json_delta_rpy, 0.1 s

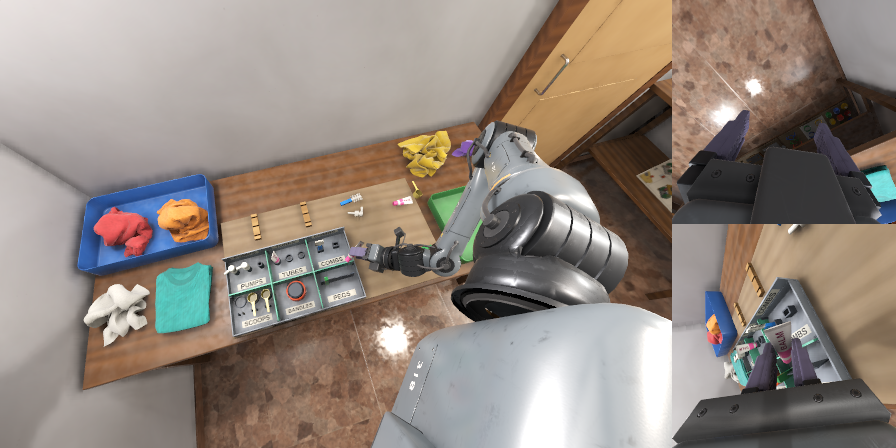R 264 -329 125, 74 2 -67, -65 -26 -72, 24. L 300 400 179, 0 0 -100, 100 0 0, 94. Base. Camera 190 -53 932, 21 -38 -90, -87 -48 0

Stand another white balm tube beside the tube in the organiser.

{"right": {"position": {"x": 22.5, "y": 11.2, "z": 0.3}, "rotation": {"roll": -6.8, "pitch": -1.0, "yaw": 4.4}, "grip": 0.20}}
